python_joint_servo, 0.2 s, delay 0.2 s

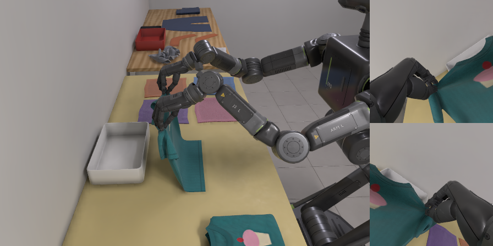R joints 68 13 -38 73 18 -75 31, 706 -124 277, 31 0 -95, 95 0 31, 0, tips 15 37 125, 22 51 126, 4 52 126, -12 46 122, -28 49 109. L joints 66 10 -32 73 13 -76 28, 706 127 277, 31 1 -95, -95 0 -31, 0, tips 14 -38 125, 22 -52 126, 4 -53 126, -13 -47 122, -28 -49 109. Torso joints 300. Base. Camera 634 998 823, 0 -85 -53, -100 2 -3
right.servo_j([1.192, 0.225, -0.659, 1.275, 0.308, -1.306, 0.549])
right.gripper.move(0.000)
right.move_thumb(0.015, 0.037, 0.125)
right.move_index(0.022, 0.051, 0.126)
right.move_middle(0.004, 0.052, 0.126)
right.move_ring(-0.012, 0.046, 0.122)
right.move_little(-0.028, 0.049, 0.109)
left.servo_j([1.152, 0.177, -0.559, 1.279, 0.232, -1.326, 0.482])
left.gripper.move(0.000)
left.move_thumb(0.014, -0.038, 0.125)
left.move_index(0.022, -0.052, 0.126)
left.move_middle(0.004, -0.053, 0.126)
left.move_ring(-0.013, -0.047, 0.122)
left.move_little(-0.028, -0.049, 0.109)
torso.move(0.300)
base.move(0.000, 0.000, 0.000)

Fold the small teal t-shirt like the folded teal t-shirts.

right.servo_j([1.185, 0.232, -0.659, 1.295, 0.285, -1.281, 0.562])
right.move_thumb(0.020, 0.077, 0.103)
right.move_index(0.018, 0.028, 0.114)
right.move_middle(0.005, 0.040, 0.120)
right.move_ring(-0.012, 0.047, 0.122)
right.move_little(-0.028, 0.050, 0.109)
left.servo_j([1.143, 0.184, -0.560, 1.305, 0.211, -1.298, 0.494])
left.move_thumb(0.020, -0.076, 0.104)
left.move_index(0.018, -0.027, 0.114)
left.move_middle(0.005, -0.041, 0.119)
left.move_ring(-0.012, -0.047, 0.122)
